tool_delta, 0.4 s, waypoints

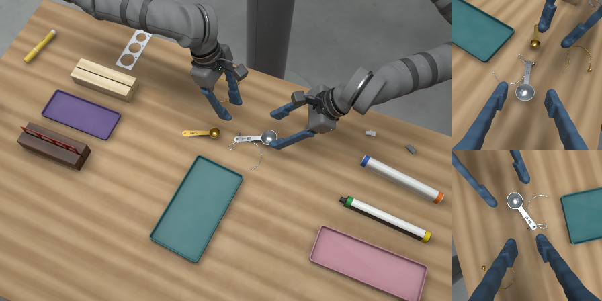R -26 1009 565, 25 94 -22, -51 -7 -85, 34. L 90 1045 521, -64 77 4, 6 0 100, 66. Camera 1110, -3 91 41, 100 4 0

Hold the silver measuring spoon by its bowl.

R519507535492504543500 L499499500500500500500
